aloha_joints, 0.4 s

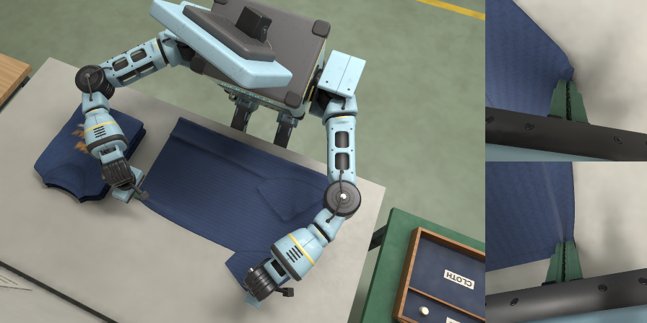R joints 109 46 -91 94 83 -82 -41, 541 -261 815, 1 1 -100, 100 0 1, 2. L joints 114 26 -97 55 -88 79 -63, 659 256 815, 1 -1 -100, 100 -2 1, 3. Torso joints 380. Base. Camera 753 245 1980, -38 -17 -91, -41 91 0
[1.984, 0.462, -1.697, 0.954, -1.539, 1.377, -1.093, 0.03, 1.907, 0.807, -1.592, 1.647, 1.443, -1.424, -0.718, 0.02, 0.380, 0.000, 0.000, 0.000]

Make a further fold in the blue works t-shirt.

[2.034, 0.488, -1.692, 1.016, -1.535, 1.434, -1.052, 0.01, 1.921, 0.818, -1.577, 1.660, 1.463, -1.446, -0.720, 0.00, 0.380, 0.000, 0.000, 0.000]
